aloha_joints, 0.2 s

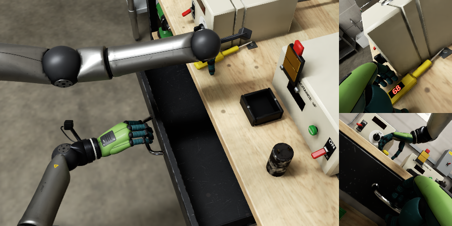R joints 37 -11 -92 61 -50 -58 102, 511 259 803, 65 25 -72, 67 26 70, 34, tips 15 22 124, 21 71 125, 4 72 125, -12 72 122, -27 74 109. L joints 61 11 -10 36 -26 -92 97, 716 427 920, 15 6 -99, 17 -99 -4, 62, tips 15 -8 125, 21 -85 126, 4 -85 125, -12 -86 122, -27 -85 110. Camera 604 -295 1727, -1 56 -83, 100 -5 -4
[1.057, 0.191, -0.177, 0.635, -0.449, -1.601, 1.688, 0.64, 0.015, -0.008, 0.125, 0.021, -0.085, 0.126, 0.004, -0.085, 0.125, -0.012, -0.086, 0.122, -0.027, -0.085, 0.110, 0.646, -0.192, -1.597, 1.072, -0.873, -1.016, 1.781, 0.36, 0.015, 0.022, 0.124, 0.021, 0.071, 0.125, 0.004, 0.072, 0.125, -0.012, 0.072, 0.122, -0.027, 0.074, 0.109]

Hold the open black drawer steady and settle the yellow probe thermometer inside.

[1.054, 0.191, -0.176, 0.635, -0.450, -1.596, 1.691, 0.64, 0.015, -0.008, 0.125, 0.021, -0.085, 0.126, 0.004, -0.086, 0.125, -0.012, -0.086, 0.122, -0.027, -0.089, 0.109, 0.647, -0.196, -1.597, 1.062, -0.875, -1.012, 1.787, 0.35, 0.015, 0.023, 0.125, 0.021, 0.072, 0.125, 0.004, 0.071, 0.126, -0.012, 0.072, 0.122, -0.027, 0.074, 0.109]
